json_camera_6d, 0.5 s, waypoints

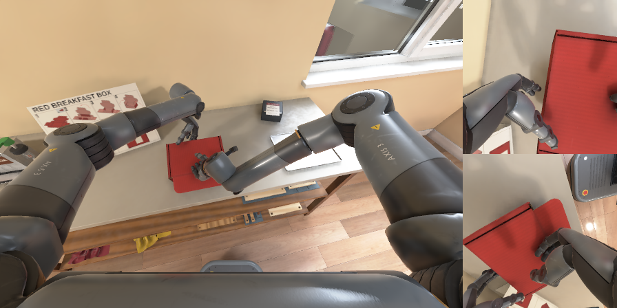R -135 26 672, -62 -44 65, 6 80 60, 27, tips 16 23 124, 25 68 124, 6 66 123, -15 70 121. L -209 -61 755, -39 87 31, -34 18 -93, 96, tips 17 11 123, 29 -103 124, 6 -105 125, -18 -105 121. Base. Head 0 52. Camera 668, 0 -62 -79
{"right": {"position": [-0.135, 0.026, 0.672], "rotation": [0.786, -0.410, 0.463, 0.061, 0.796, 0.602], "gripper": 0.027, "thumb": [0.016, 0.023, 0.124], "index": [0.025, 0.068, 0.124], "middle": [0.006, 0.066, 0.123], "ring": [-0.015, 0.070, 0.121]}, "left": {"position": [-0.209, -0.061, 0.755], "rotation": [0.856, 0.467, -0.223, -0.336, 0.175, -0.925], "gripper": 0.096, "thumb": [0.017, 0.011, 0.123], "index": [0.029, -0.103, 0.124], "middle": [0.006, -0.105, 0.125], "ring": [-0.018, -0.105, 0.121]}, "base": [0.000, 0.000, 0.000], "head": [-0.002, 0.907]}

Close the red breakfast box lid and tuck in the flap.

{"right": {"position": [-0.131, 0.049, 0.683], "rotation": [0.796, -0.289, 0.531, 0.120, 0.936, 0.331], "gripper": 0.037, "thumb": [0.016, 0.023, 0.124], "index": [0.026, 0.074, 0.126], "middle": [0.006, 0.082, 0.127], "ring": [-0.014, 0.070, 0.121]}, "left": {"position": [-0.201, -0.054, 0.751], "rotation": [0.962, 0.265, -0.067, -0.139, 0.264, -0.954], "gripper": 0.096, "thumb": [0.017, 0.012, 0.122], "index": [0.029, -0.105, 0.123], "middle": [0.006, -0.107, 0.125], "ring": [-0.018, -0.107, 0.121]}, "base": [0.000, 0.000, 0.000], "head": [-0.001, 0.907]}
